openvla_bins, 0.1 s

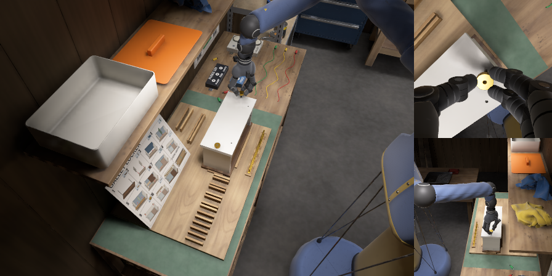R 165 -227 1525, 0 62 78, 92 -31 24, 15, tips 0 -20 177, 15 18 178, -15 18 178. Base. Camera 1332, -1 -61 -79

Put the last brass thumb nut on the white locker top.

128 128 128 128 128 128 1 128 128 128 128 128 128 128 128 128 128 128 128
